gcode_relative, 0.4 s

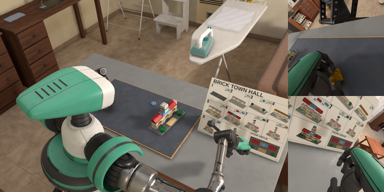R 564 -353 101, 1 1 -100, 98 -22 0, 19, tips 17 23 106, 17 70 108, 6 43 74, -10 40 66, -21 39 60. L 375 424 12, 0 1 -100, 43 90 1, 16, tips 17 -25 106, 17 -67 107, 6 -44 71, -10 -40 63, -21 -39 56. Base. Camera -217 -744 1148, 46 61 -64, 75 -65 -8

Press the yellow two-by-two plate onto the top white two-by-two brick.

T1 G91 G1 X0.0 Y0.0 Z0.0 A0.0 B0.0 C0.0 S18.8
T2 G91 G1 X26.9 Y-49.6 Z33.4 A-0.3 B0.3 C18.4 S0.9
T2 M100 (middle) 0.0 -0.1 -2.8
T2 M100 (ring) 0.1 0.1 -2.5
T2 M100 (little) -0.4 -0.1 -1.6
